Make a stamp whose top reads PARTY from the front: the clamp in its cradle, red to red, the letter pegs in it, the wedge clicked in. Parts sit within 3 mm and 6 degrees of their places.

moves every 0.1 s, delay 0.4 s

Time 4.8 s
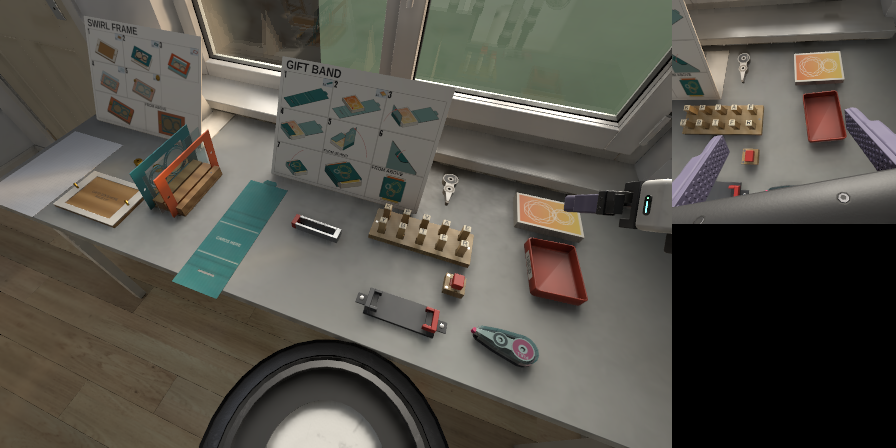C552 R591571314517573566598492483110e581606230

hold
B500501500
B500505500
B500511500
B500517500
B501522500
B501526500
B500530500
B500534501
B501538501
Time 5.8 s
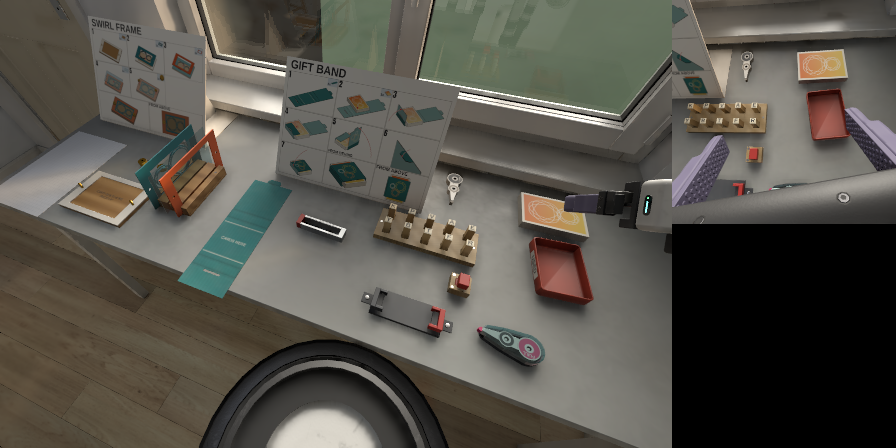C552 R591571314517573566598492483110e581606230

B501540500
B501541500
B500542500
B500543501
B501543500
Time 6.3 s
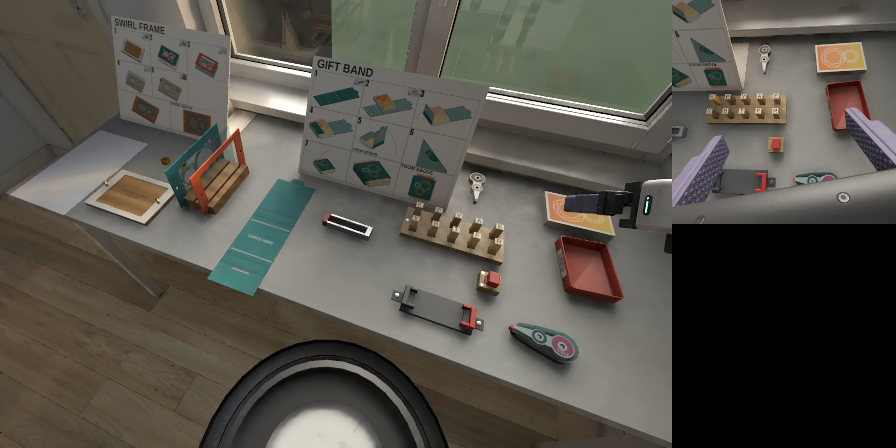C552 R591571314517573566598492483110e581606230

B501541500
B501539500
B501537501
B501534501
B500531500
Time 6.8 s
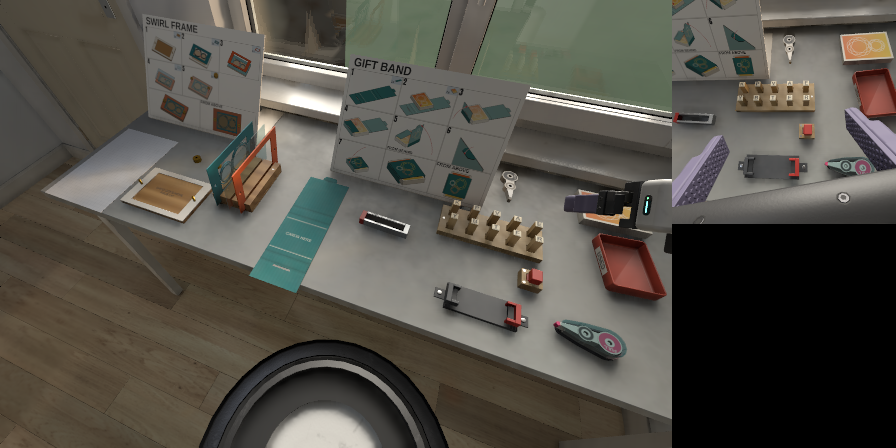C552 R591571314517573566598492483110e581606230

B500526500
B500521500
B500516500
B500511500
B500506500
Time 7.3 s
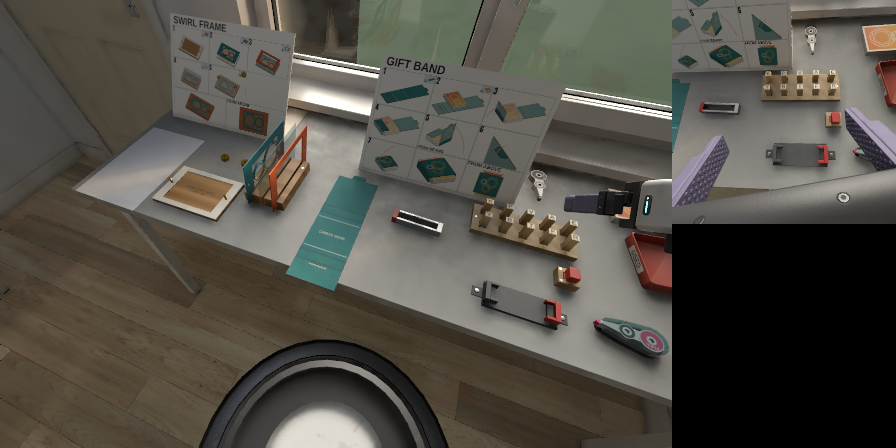C552 R591571314517573566598492483110e581606229

hold
hold
hold
hold
hold
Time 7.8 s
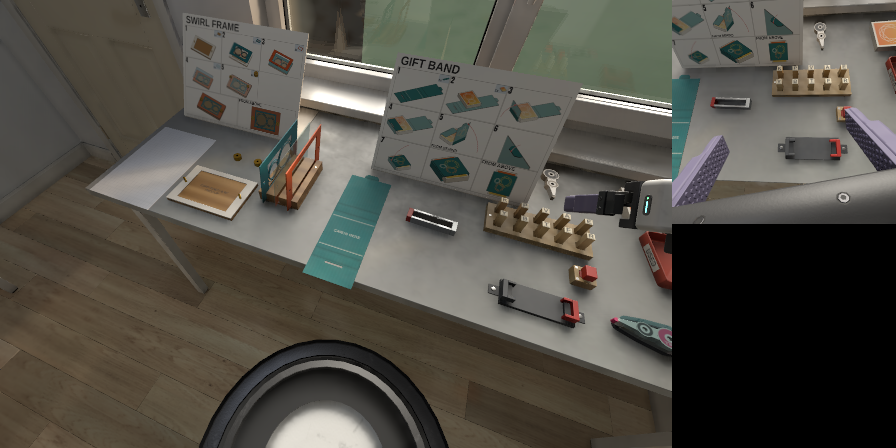C552 R591571314517573566598492483110e581606230

R499501502500499500500
R495503509498494499500e502496502
R487507520495485498500e505490505
R478512530493475498500e508484509
R469519538492468498500e509481513
R463524542492462498500e510476516
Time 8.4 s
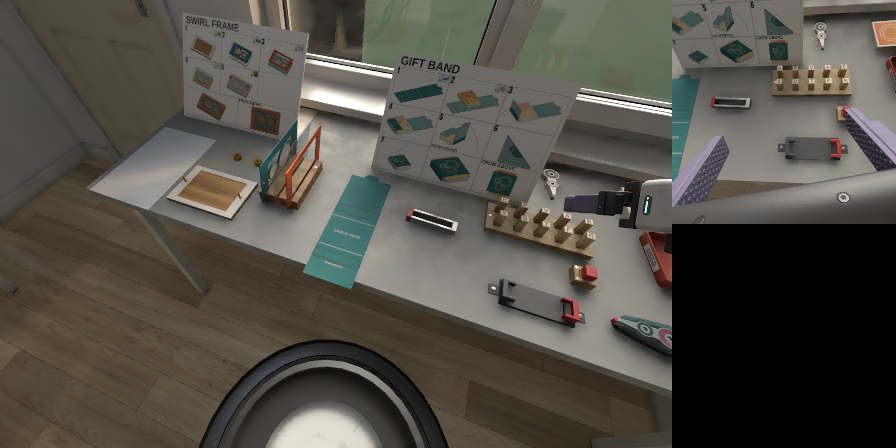C552 R591571314517573566598492483110e581606230

R459527542492459500500e511471518
R459530539494460502500e510468520
R461532534496462504500e508468520
R467531529498466506500e506470521
R475528524500473507500e504472519
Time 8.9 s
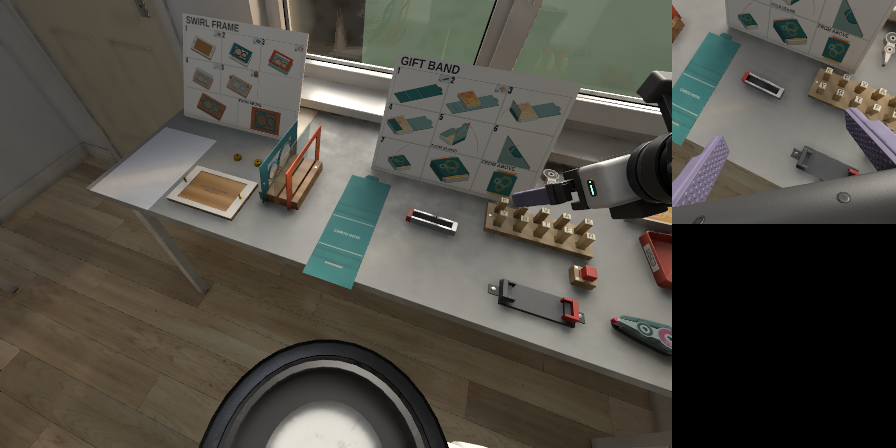C552 R578579331490582557594489532110e585597235

R482525519501479507500e503473515
R488520515502485505500e501478513
R494515511502490504500e501484509
R497508507502494503500e501489506
R500505503
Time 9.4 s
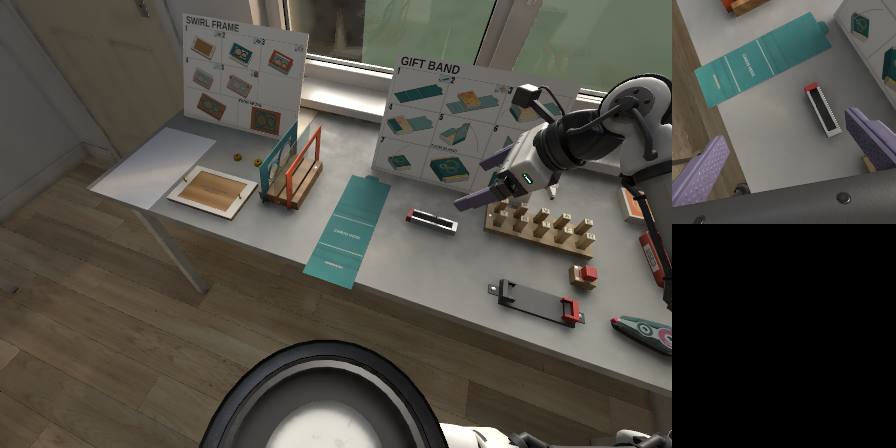C552 R559596349454583532555499583110e589581246

hold
hold
R501506501500500500460
R502514504500500500460
R503526509500500500460
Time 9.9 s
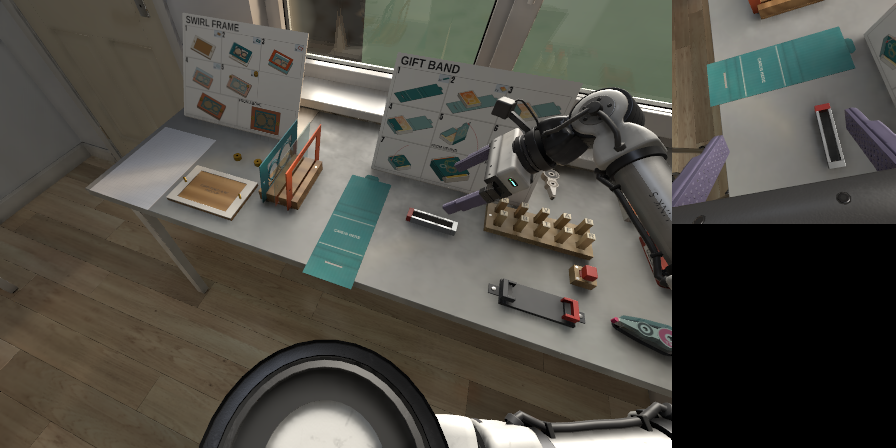C552 R556602354443579524540500592110e589573251

R504536513
R505544515500500499460
R506546516500500499466
R505544516
R505540514
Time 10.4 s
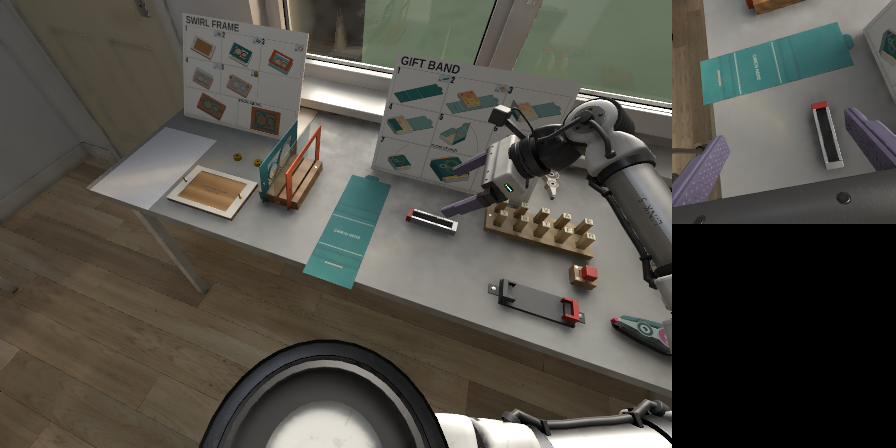C552 R557608356443579525540500592102e589577253

R503530510
R502519506
R501509503
hold
hold
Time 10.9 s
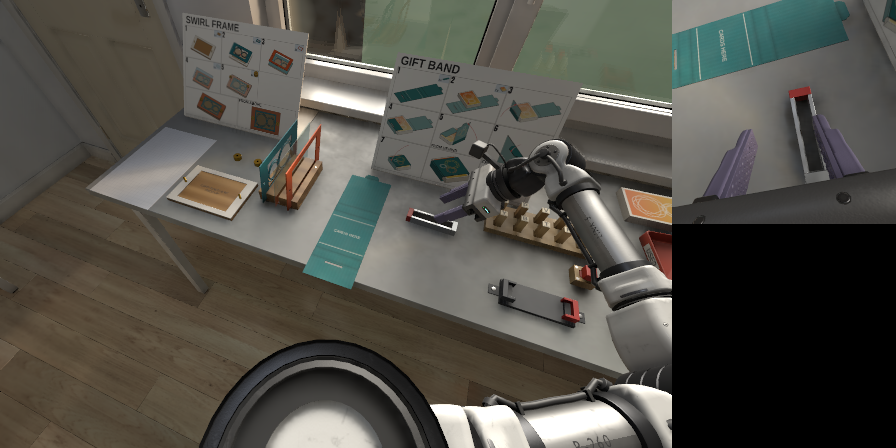C552 R560631364443579524539500592054e587588260

hold
hold
R502505503
R503511506500501500500
R502519507
R501523507
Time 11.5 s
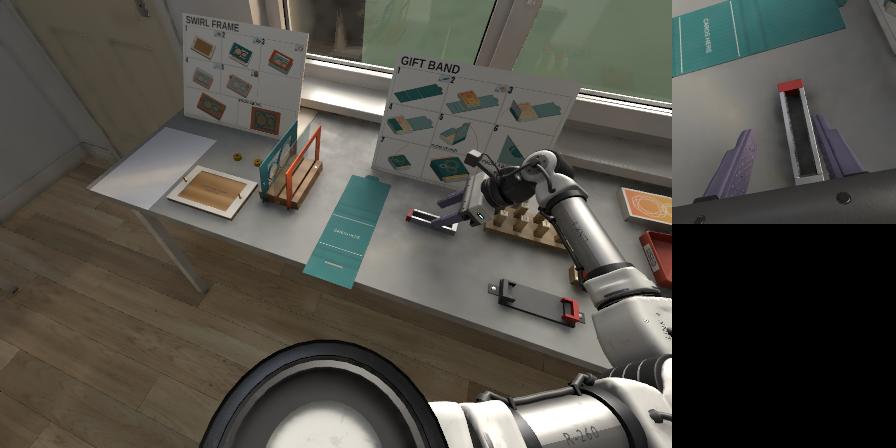C552 R560637366444579524540500592054e587590262

R499521505
R497515503
R497507501
hold
R500500500
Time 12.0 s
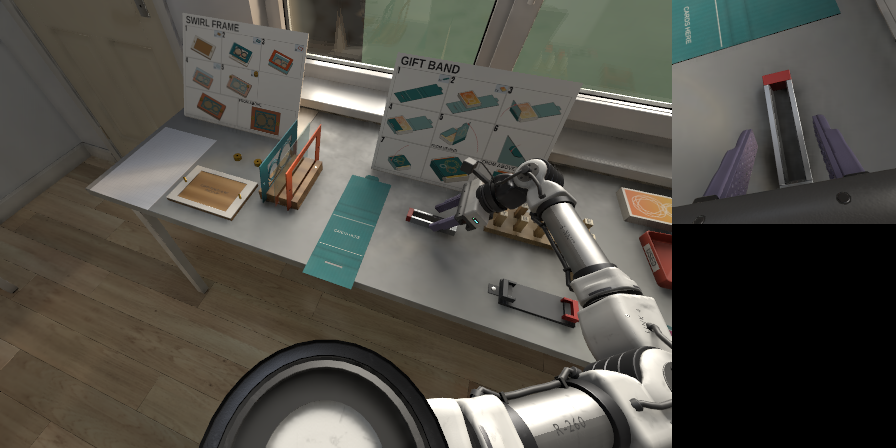C552 R561645369444579525540500592054e586594264

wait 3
R500500500500500500460
R500500500500500500460
R500500500500500500460
hold
R500500500500500500460
R500500500500500500466
hold
